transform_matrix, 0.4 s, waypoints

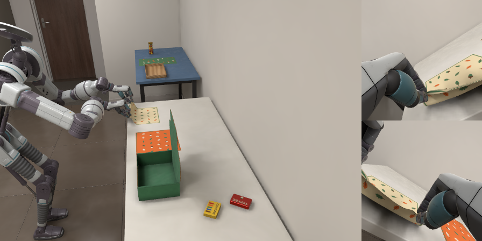R 713 95 71, 56 -1 -83, 83 -2 56, 0, tips 20 46 154, 25 63 155, 9 54 83. L 735 305 90, 45 -1 -89, -89 1 -45, 0, tips 22 -47 154, 26 -65 155, 9 -56 78. Base. Camera 795 -1890 1041, 13 87 -47, 99 -16 -3
right matrix: 0.021 0.829 0.558 0.713 1.000 -0.017 -0.012 0.095 0.000 0.558 -0.830 0.071; gripper: 0.000; thumb: 0.020 0.046 0.154; index: 0.025 0.063 0.155; middle: 0.009 0.054 0.083
left matrix: -0.012 -0.895 0.447 0.735 -1.000 0.007 -0.013 0.305 0.008 -0.447 -0.895 0.090; gripper: 0.000; thumb: 0.022 -0.047 0.154; index: 0.026 -0.065 0.155; middle: 0.009 -0.056 0.078
base: 0.000 0.000 0.000

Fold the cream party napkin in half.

right matrix: 0.020 0.890 0.456 0.725 1.000 -0.019 -0.006 0.090 0.003 0.456 -0.890 0.089; thumb: 0.023 0.061 0.149; index: 0.028 0.050 0.150; middle: 0.009 0.055 0.079
left matrix: -0.013 -0.894 0.448 0.735 -1.000 0.008 -0.013 0.305 0.008 -0.448 -0.894 0.090; thumb: 0.023 -0.063 0.149; index: 0.028 -0.049 0.150
